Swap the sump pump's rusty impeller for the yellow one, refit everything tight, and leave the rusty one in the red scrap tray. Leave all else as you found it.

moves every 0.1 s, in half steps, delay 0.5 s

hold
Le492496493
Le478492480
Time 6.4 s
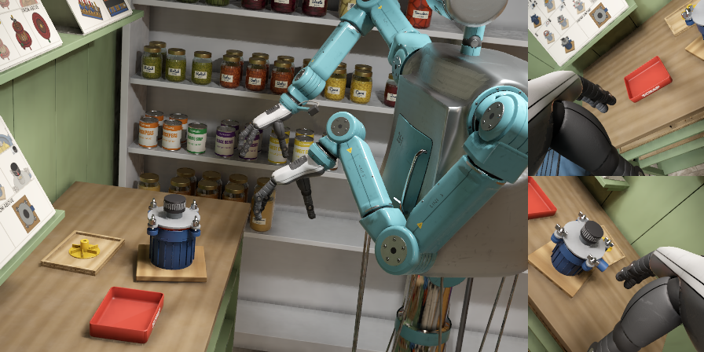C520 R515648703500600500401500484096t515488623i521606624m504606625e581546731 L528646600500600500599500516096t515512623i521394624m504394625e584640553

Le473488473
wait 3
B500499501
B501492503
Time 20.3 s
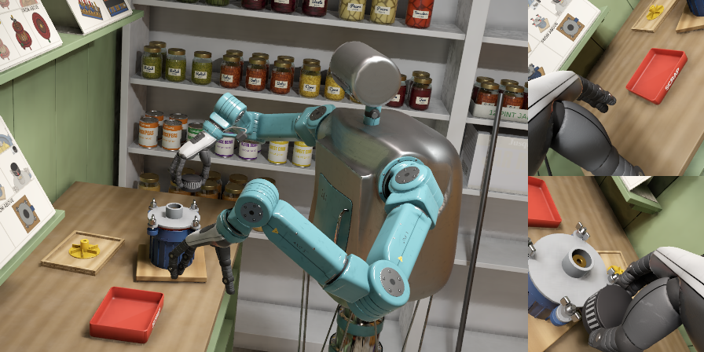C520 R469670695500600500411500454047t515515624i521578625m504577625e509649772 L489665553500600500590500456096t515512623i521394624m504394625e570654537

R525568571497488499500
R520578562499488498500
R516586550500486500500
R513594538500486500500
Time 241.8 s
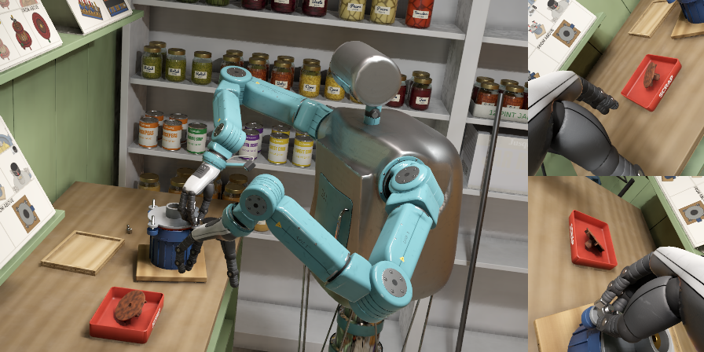C520 R476680660500600500430500428015t515532625i525563626m506561625e490614749 L491664559500600500590500456095t515509624i521402626m504397626e571654537

R458474577502502499500
R451494590
R451508594
R453516593
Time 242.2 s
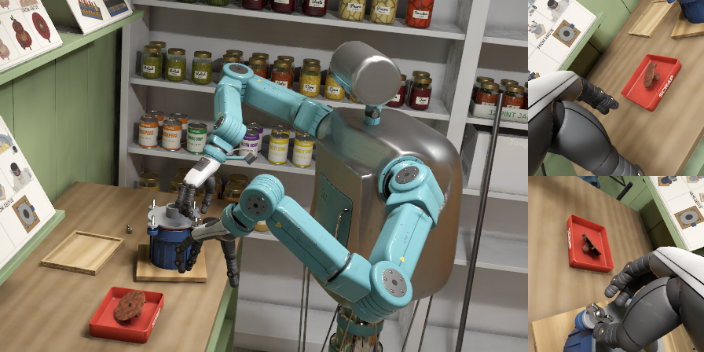C520 R475673661499600500431499428035t515522624i524572625m506571625e493610752 L491664559500600501590500456095t515509624i521402626m504397626e571654537

R452524592500502500500
R451530590e541530542
R452538587e538524535
R455546583
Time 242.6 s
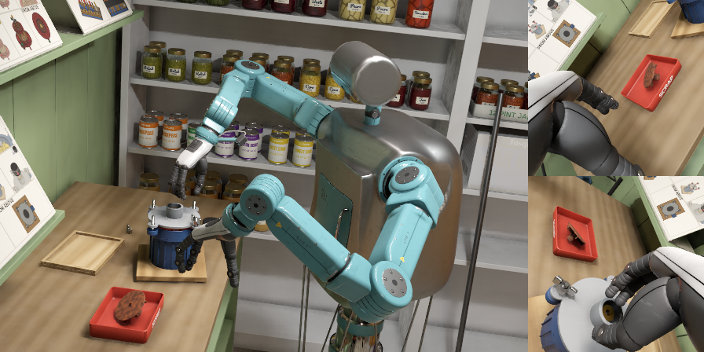C520 R467669677500600500430500428035t515522625i524572625m506572625e502614767 L491664559500600501590500456095t515509624i521402626m504397626e571655537

R458554580500502500500
R459562579
R461568574
R465574567
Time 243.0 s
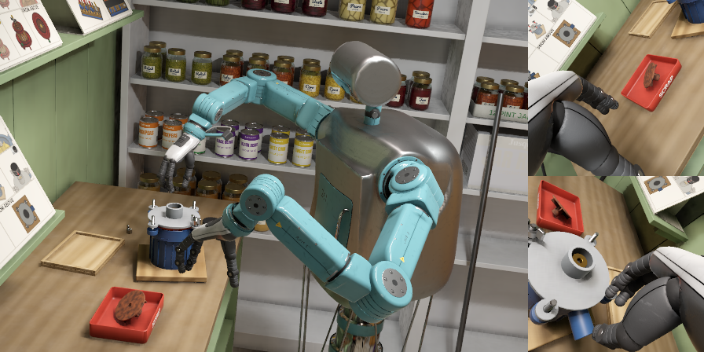C520 R457674697500600500430500429035t515522625i524572625m506572625e512621777 L491664559500600501590500456095t515509624i521402626m504397626e571655537

R468580561
R472582555501502502500
R477572543
R482556531
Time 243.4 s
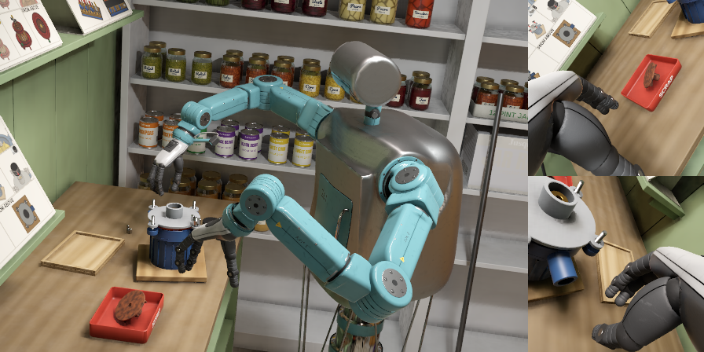C520 R449684712500600499429500430035t515522625i524572625m506572625e516625780 L491664559500600501590500456095t515509624i521402626m504397626e571655537

R490530516
R498510505
R500500500
hold
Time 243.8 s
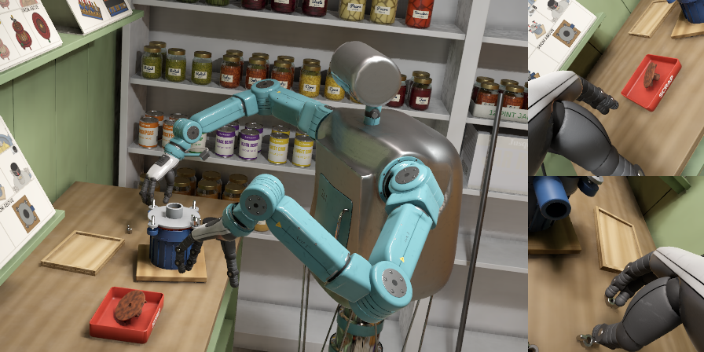C520 R442703727500600500428500430035t515522625i524572625m506572625e514629780 L491664559500600500590500456095t515509624i521402626m504397626e571655537

R500502500500498500500t500505500i500497500m500498500
R500512500502480499500t500507500i500495500m500495500
R500524500502462499500i500495500
R499530498500462500500t500506500i500495500m500495500
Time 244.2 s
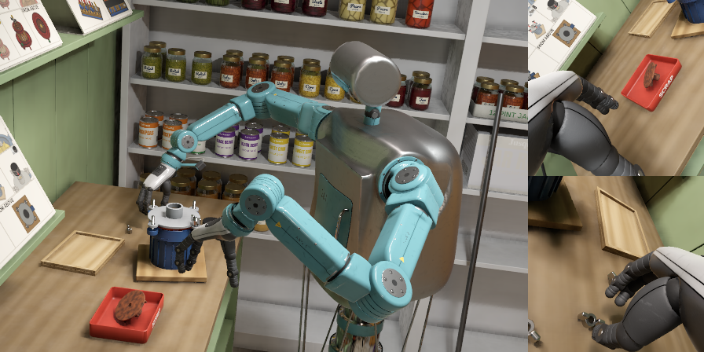C520 R440708730500600500428500430035t515522625i524572625m506572625e513630779 L491664559500600500590500456095t515509624i521402626m504397626e571655537

R499532498498470501500t500505500i500495500m500495500
R500532500500482500500t500505500i500495500m500495500
R500530500500494500500t500505500i500494500m500495500
R498518501t500505500i500494500m500495500
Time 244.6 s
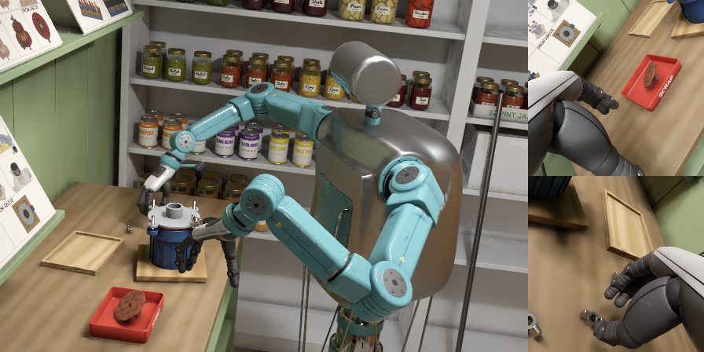C520 R440711730500600501439501421025t515527625i524568626m506568625e511632777 L491664559500600500590500456095t515509624i521402626m504397626e571655537

Rt500500499i500494500m500495500
Ri500500499m500495500
Rt501505499i500497499m500499500
Rt501511498i499497499m500500499
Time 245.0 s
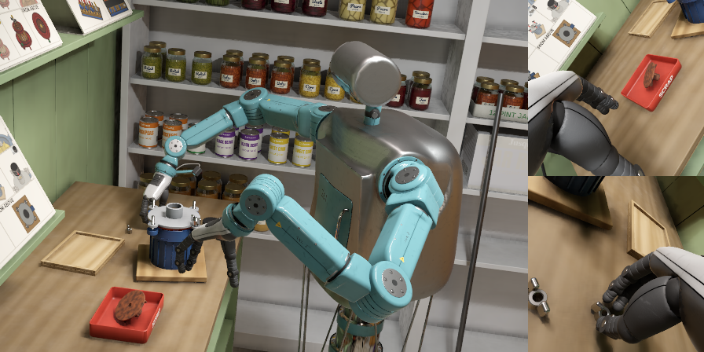C520 R440718730500600500450500413014t515533625i524562626m506562625e508635774 L491664559500600500590500456095t515509624i521402626m504397626e571655537

hold
Ri499496499m500498499
Rt501507498i499494498m500497498
hold
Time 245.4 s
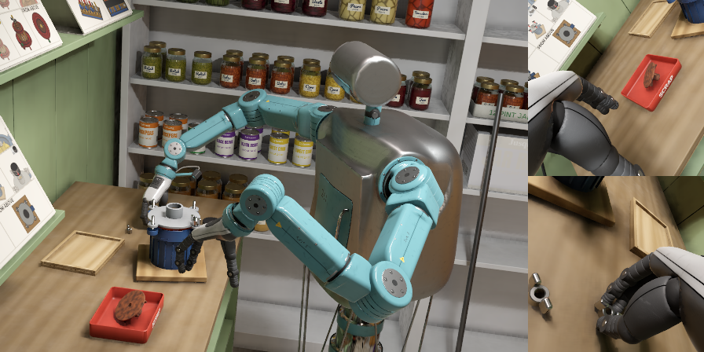C520 R440718730500600500450500413011t515532624i524559625m506558626e507636774 L491664559500600500590500456095t515509624i521402626m504397626e571655537

hold
R500496500
R500484500
R502458499500502500500
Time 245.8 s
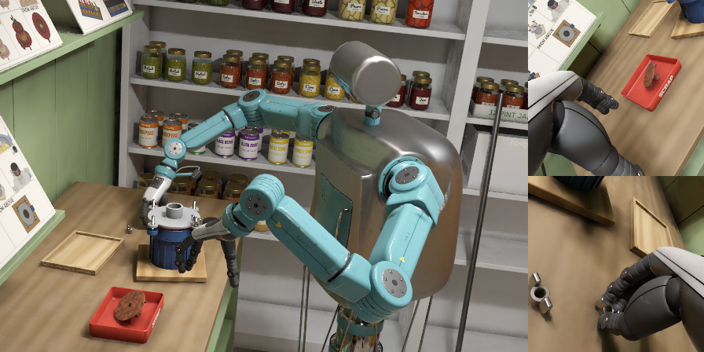C520 R440718730500600500450500413009t515535625i524560626m506560625e508636774 L491664559500600500590500456095t515509624i521402626m504397626e571655537

R502434495500504500500
R502414486500506500500
R503404476500508500500
R505404462500508500500e509472509
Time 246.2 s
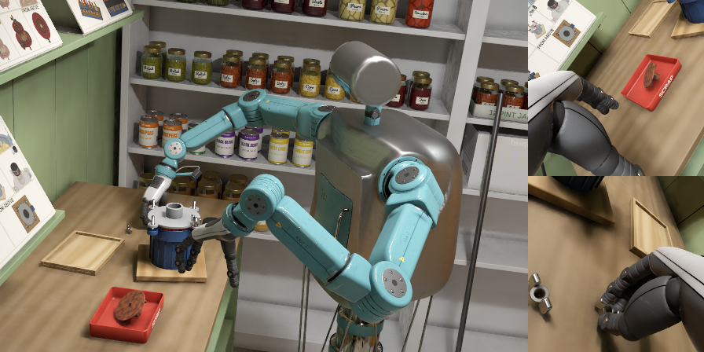C520 R440717730500600500450500413009t515535625i524559626m506559625e508635774 L491664559500600500590500456095t515509624i521402626m504397626e571655537

R508412449500508500500t502509497e501470502
R508420436499508498500t502510497
R509430426499508498500i499494498m500497499
R511440416500508500500t502510497
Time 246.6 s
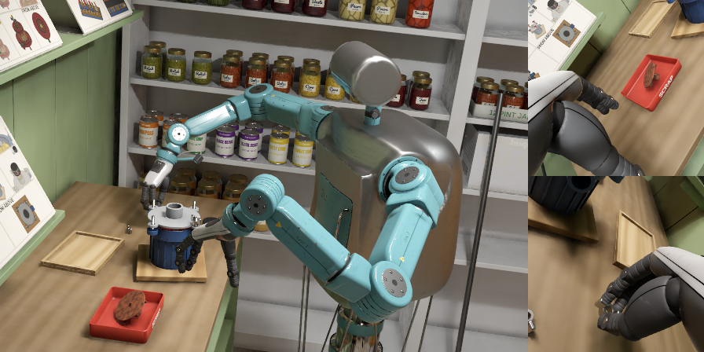C520 R440700727500600500447500415009t515535625i524559626m506559625e512630778 L491664559500600500590500456095t515509624i521402626m504397626e571655537

R513450410500508500500
R513458406499508498500
R514464403499508498500
R515472401500508500500e460464448
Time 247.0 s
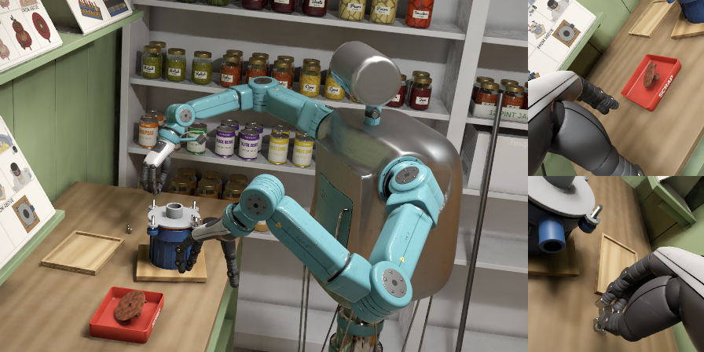C520 R442683714500600500442500419009t515535624i524559626m506559625e511624777 L491664559500600500590500456095t515509624i521402626m504397626e571655537

R515476398498508501500
R514480399498508501500
R514486399500508500500
R514496399500508500500
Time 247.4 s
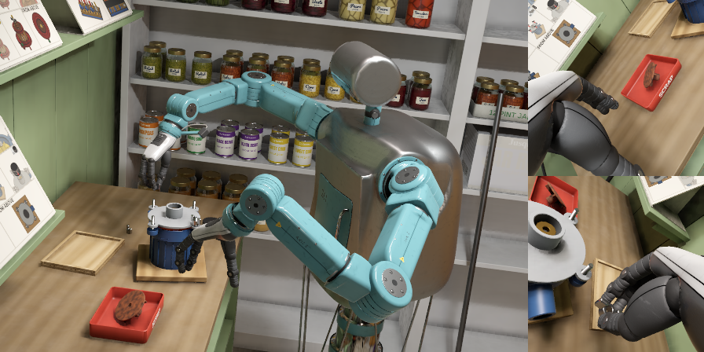C520 R444674694500600500437500422009t515535624i524559626m506559625e503619769 L491664559500600500590500456095t515509624i521402626m504397626e571655537

R513502402498508501500e465480419
R511518425498506501500
R509532455
R504526482500502500500
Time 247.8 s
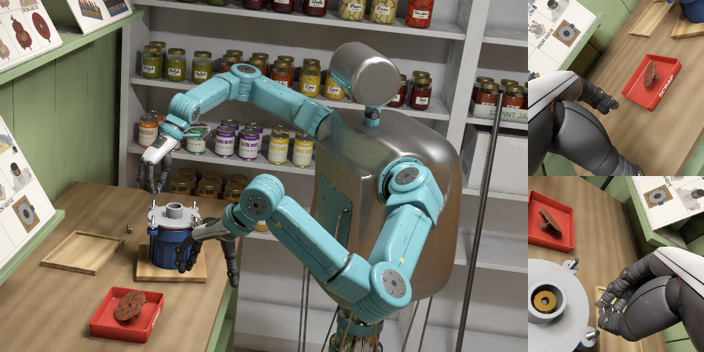C520 R447669673500600500433500426009t515535624i524559626m506559625e494613756 L491664559500600500590500456095t515509624i521402626m504397626e571655537

hold
hold
R500500500
hold
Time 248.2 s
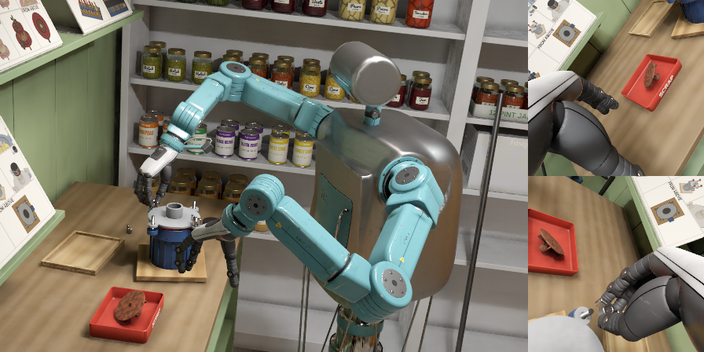C520 R449673656500600500430500429009t515535624i524559626m506559625e488611742 L491664559500600500590500456095t515509624i521402626m504397626e571655537

R501502502
R502504504
R501512502t503510497i498493497
R500518500
R500520500
R500520500
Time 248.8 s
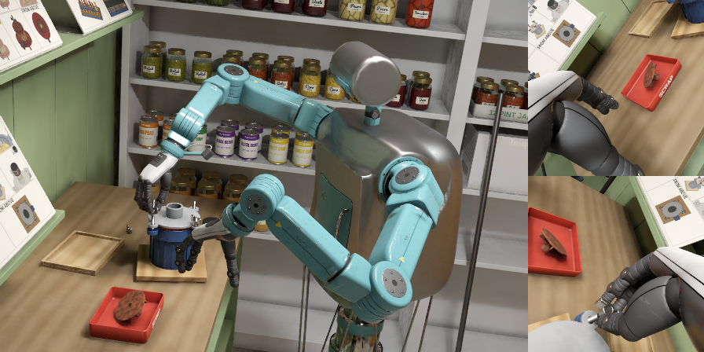C520 R449674656500600500429500429009t515535624i524559626m506559625e488611741 L491664559500600500590500456095t515509624i521402626m504397626e571655537

R501518502
R500516500
hold
hold
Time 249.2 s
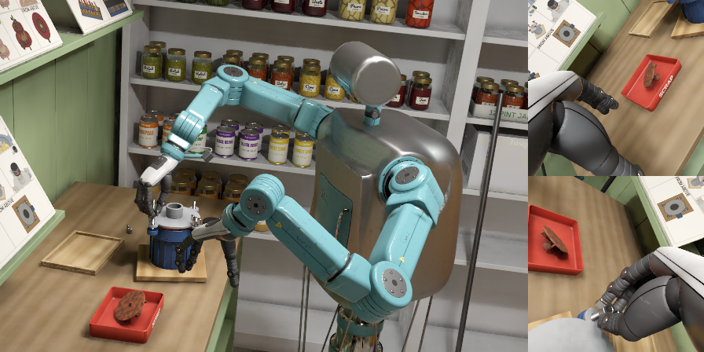C520 R449677656500600500429500429009t515535624i524560625m506559625e487613742 L491664559500600500590500456095t515509624i521402626m504397626e571655537

hold
hold
hold
Rt501505499i499496499m500498500
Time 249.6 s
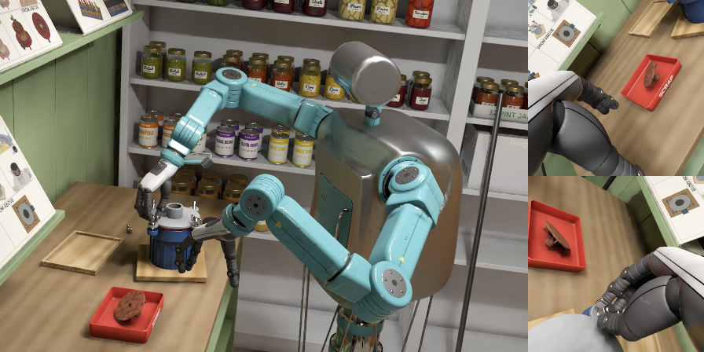C520 R449680656500600500429500429009t515535624i524560625m506559625e487615741 L491664559500600500590500456095t515509624i521402626m504397626e571655537

Rt500501500i500500501m500499500
R500500500500498500500t500499500i500501500m500501500
Rt500499500i500502500m500502500
R500500500500498500500t500498499i500502499m500503499
R500500500500498500500t500497500i500503500m500503500
R500496500t500491500i500508500m500509500
R500488500t500489500i500509500m500510500
R500470500
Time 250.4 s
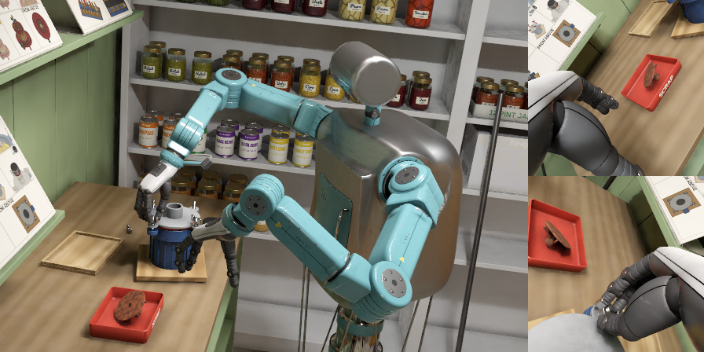C520 R449680656500600500430500429012t515534625i524561626m506560625e487615741 L491664559500600500590500456095t515509624i521402626m504397626e571655537

R498452505m500503500e509474509
R489446528e515474526
R476454555e520488544
R464476579e523502554
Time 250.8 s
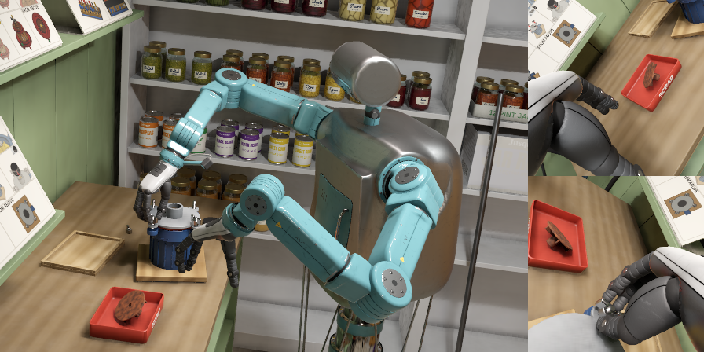C520 R449680656500600500430500428023t515528625i524567626m506566625e487614742 L491664559500600500590500456095t515509624i521402626m504397626e571655537

R459500592500502500500
R457516596
R459526595
R459536591
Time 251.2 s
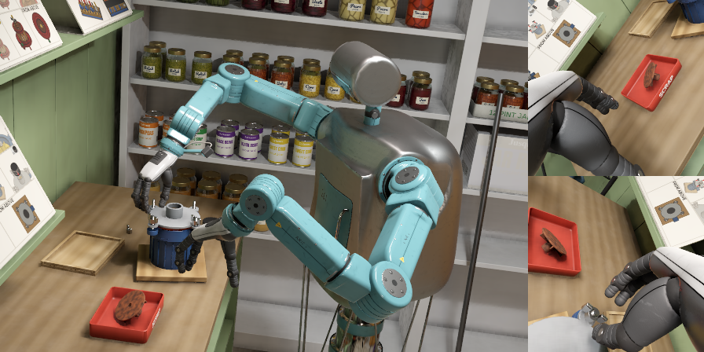C520 R449672658500600500430500428035t515522624i524571625m506572625e489611744 L491664559500600501590500456095t515509624i521402626m504397626e571654537

R461544587500502500500e517526534
R463556582e515522526
R466564578500502500500e509528518
R469574572
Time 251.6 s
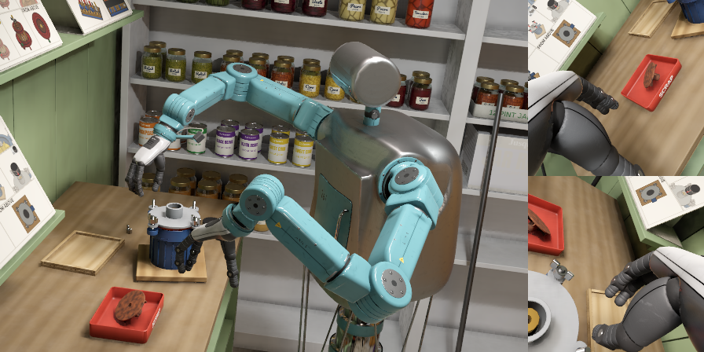C520 R441670677500600500430499429035t515522624i524572625m506572625e494614756 L491664559500600501590500456095t515509624i521402626m504397626e571655537

R470580565
R474584558500502500500
R477586552
R482576540
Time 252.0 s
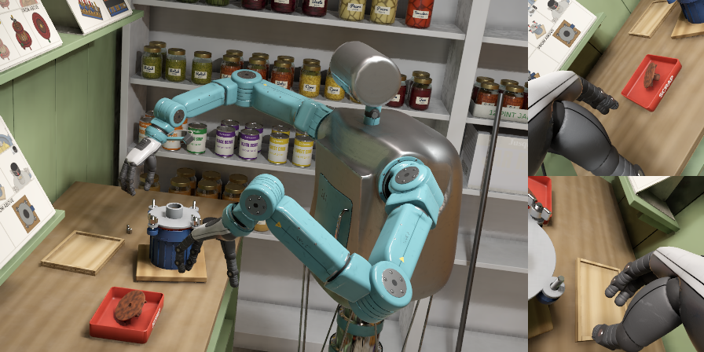C520 R433679695500600499429499429035t515522624i524572625m506571625e499619764 L491664559500600501590500456095t515509624i521402626m504397626e571654537

R488558529
R494532514
hold
hold
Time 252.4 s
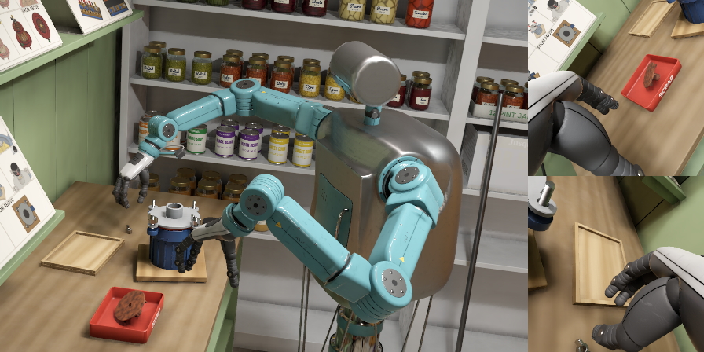C520 R427696710500600499429500430035t515522624i524572625m506571625e499627766 L491664559500600500590500456095t515509624i521402626m504397626e571655537

hold
R500500500
R500502500502504499500t500503500i500497500m500498500
R500514500502522499500t500505500i500495500m500496500
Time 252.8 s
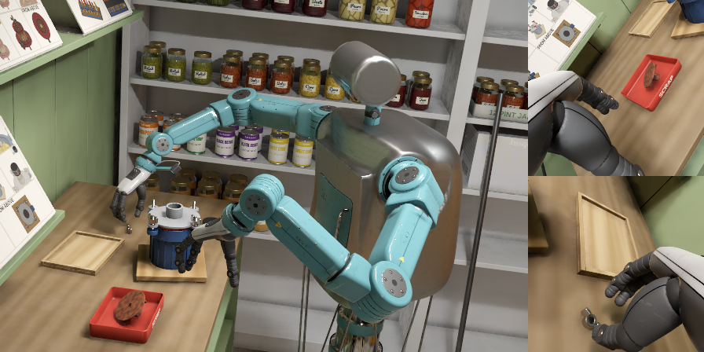C520 R424709716500600499428500430035t515522624i524572625m506571625e499634765 L491664559500600500590500456095t515509624i521402626m504397626e571655537

R500524500501536502500i500495500m500496500e495480496
R500528500499536503500t500504500i500495500m500496500
R500530500500528500500t500504500i500495500m500496500
R500532500500516500500t500504500i500495500m500496500e496516493
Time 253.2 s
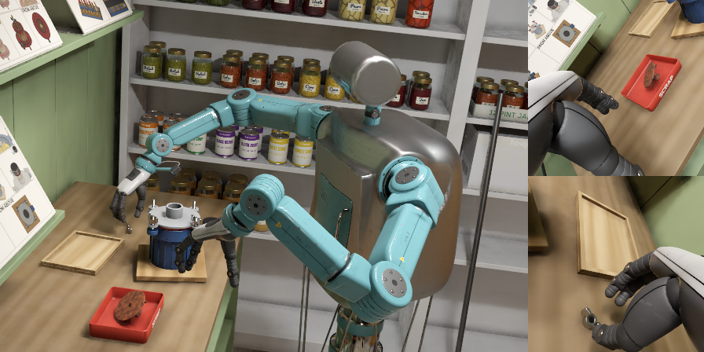C520 R424709716500600500428500431034t515522624i524571625m506571625e499633765 L491664559500600500590500456095t515509624i521402626m504397626e571655537

R500530500t500504500i500494500m500496500
R501520502t500504500i500494500m500496500
Rt500504500i500494500m500496500
Rt500504500i500494500m500496500
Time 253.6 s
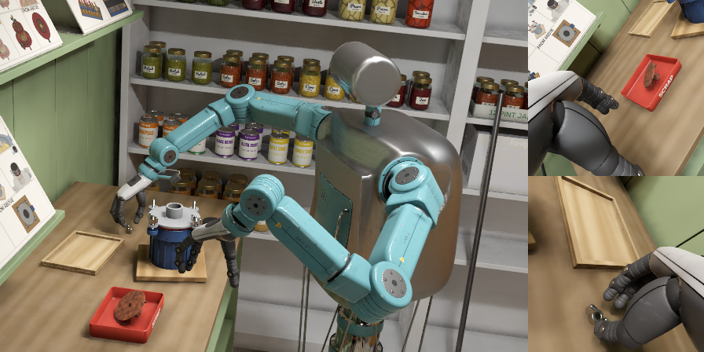C520 R424714716500600500413500450023t515527624i524565625m506566625e497631763 L491664559500600500590500456095t515509624i521402626m504397626e571655537

Rt500499500i499499499m500496500
Ri499500499m500496500
Rm500495500
Rt501505499i500497500m500501500
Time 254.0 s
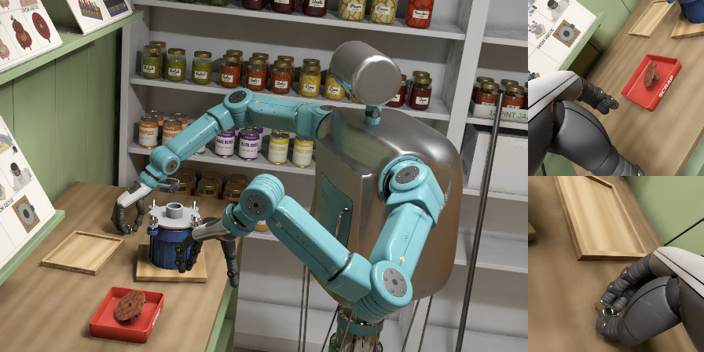C520 R424719716500600500412500452014t515531624i524559626m506562625e497634762 L491664559500600500590500456095t515509624i521402626m504397626e571654537

Rt501510498i499495499m500500499
Rt501508498i500496499
Rt500505499
Rt501505499m500498499
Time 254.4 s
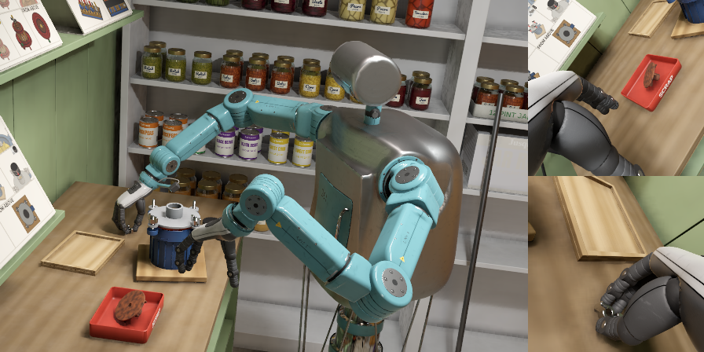C520 R424719716500600500412500452012t515530625i524558625m506557625e497634762 L491664559500600500590500456095t515509624i521402626m504397626e571654537

Rt501506499i499496499m500497499
Rt501507498
R500494500
R500484500
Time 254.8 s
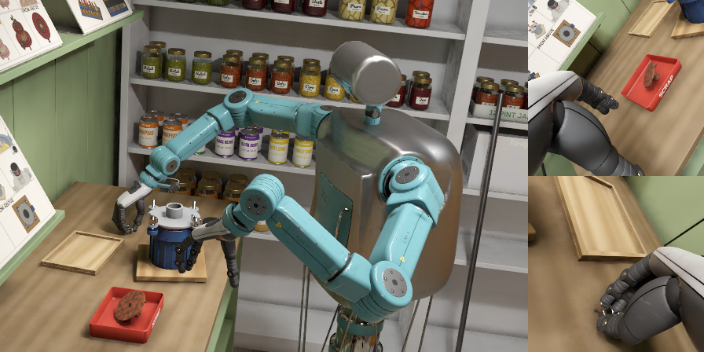C520 R424719716500600500412500452010t515533624i524557626m506558625e497634762 L491664559500600500590500456095t515509624i521402626m504397626e571654537

R499458498500498500500
R501432497500494500500
R506410490499490498500
R511400486499488498500
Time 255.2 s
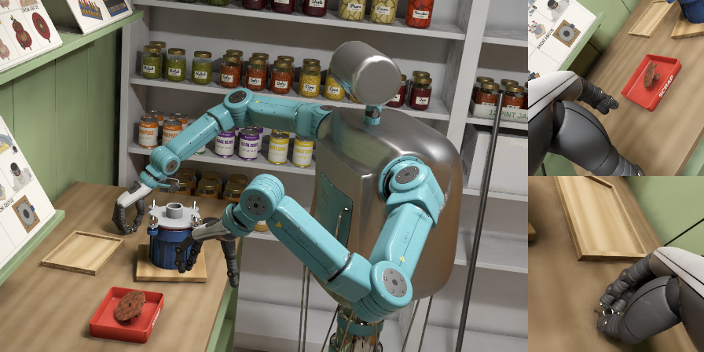C520 R424718716500600500412500452010t514533624i524557626m507558625e497634762 L491664559500600500590500456095t515509624i521402626m504397626e571654537

R515400477500488500500t502507498i499495498
R521404467500488500500m500496498e509462509
R530412453500488500500t502508498i498494498e507466505
R538420443500486500500t502509498e498472496
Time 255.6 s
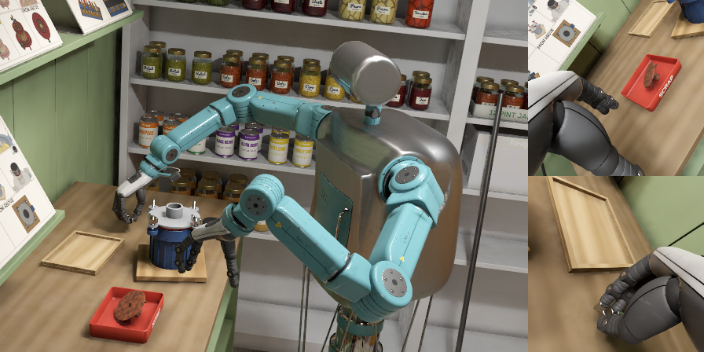C520 R424705715500600500414500448010t514533624i524557626m507558625e500629766 L491664559500600500590500456095t515509624i521402626m504397626e571654537

R544436433501488497500t501508498i498495498m499497499
R547446425501488497500t502509498
R553462419500488500500t502508498i499495498
R553476419500488500500t502509498
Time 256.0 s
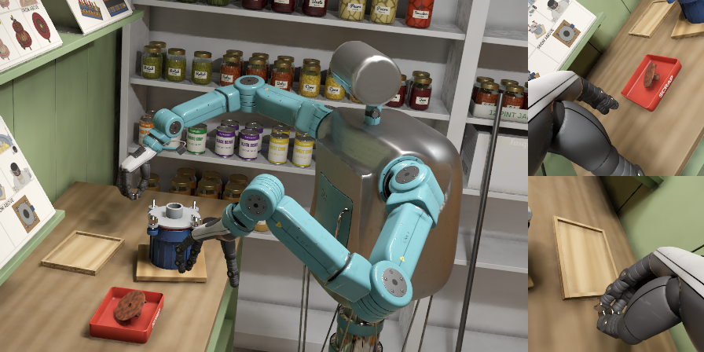C520 R428687710499600500419499442009t515533624i524556625m507558625e502624769 L491664559500600500590500456095t515509624i521402626m504397626e571654537

R543496435499490498500i499494498
R528514454499492498500e487490480
R515516477e493496490
Rt501506498i499496499m500498499e499498498
